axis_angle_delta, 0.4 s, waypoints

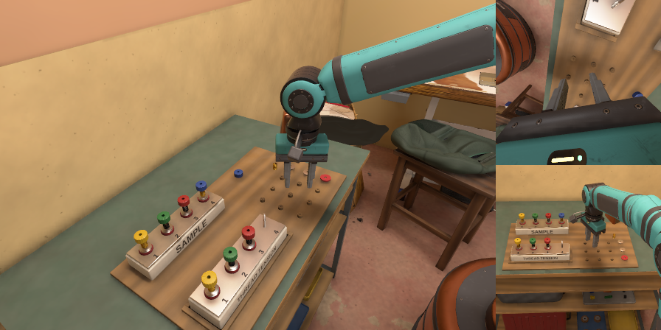R 713 -21 824, 0 1 -100, 97 23 0, 41. Camera 646 530 1279, 27 -76 -59, -95 -30 -4

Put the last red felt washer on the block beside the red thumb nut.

position: -3.0 -7.2 -1.9; rotation: -0.01 -0.01 1.00 29.0
